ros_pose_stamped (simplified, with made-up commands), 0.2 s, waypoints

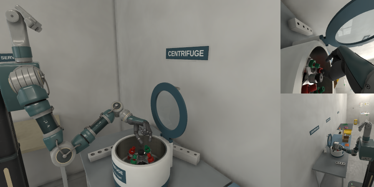R 513 -359 180, -10 -61 -78, 85 -46 25, 15, tips 14 26 124, 15 68 125, 7 44 73, -10 40 66, -22 39 59. Base. Camera 132 -966 605, 49 83 -25, 86 -51 -3
pose: {position: {x: 0.5128, y: -0.3591, z: 0.1796}, orientation: {x: 0.830, y: 0.451, z: -0.200, w: 0.261}}
gripper: {position: 0.0153}
thumb: {thumb_x: 0.0145, thumb_y: 0.0259, thumb_z: 0.1240}
index: {index_x: 0.0149, index_y: 0.0685, index_z: 0.1255}
middle: {middle_x: 0.0066, middle_y: 0.0439, middle_z: 0.0730}
ring: {ring_x: -0.0095, ring_y: 0.0399, ring_z: 0.0663}
little: {little_x: -0.0215, little_y: 0.0391, little_z: 0.0594}
base: {forward: 0.0000, left: 0.0000, turn_left: 0.000}

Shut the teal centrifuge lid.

pose: {position: {x: 0.5136, y: -0.3596, z: 0.1810}, orientation: {x: 0.830, y: 0.451, z: -0.200, w: 0.262}}
gripper: {position: 0.0156}
thumb: {thumb_x: 0.0147, thumb_y: 0.0266, thumb_z: 0.1240}
index: {index_x: 0.0148, index_y: 0.0674, index_z: 0.1254}
middle: {middle_x: 0.0066, middle_y: 0.0439, middle_z: 0.0745}
ring: {ring_x: -0.0095, ring_y: 0.0400, ring_z: 0.0659}
little: {little_x: -0.0213, little_y: 0.0394, little_z: 0.0593}
base: {forward: 0.0000, left: -0.0001, turn_left: 0.000}
